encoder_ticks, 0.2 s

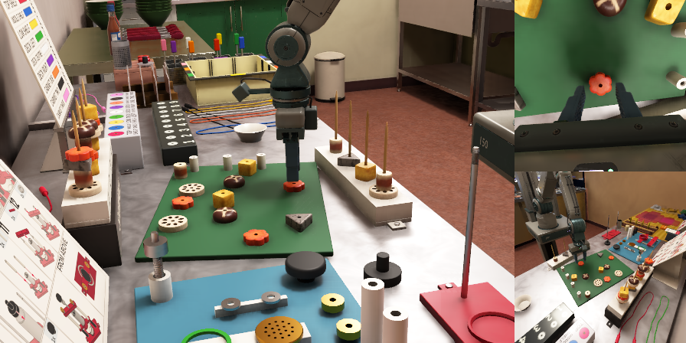R joints -7 38 -13 108 14 35 -3, 547 -23 48, -1 0 -100, -19 -98 0, 44. Torso joints 489. Base. Camera 690 975 422, -7 -93 -35, -99 10 -5
1963,2480,1899,3282,2209,2452,2009,44,489,0,0,2048

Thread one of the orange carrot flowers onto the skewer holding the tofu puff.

1970,2503,1907,3282,2217,2428,2005,41,489,0,0,2048
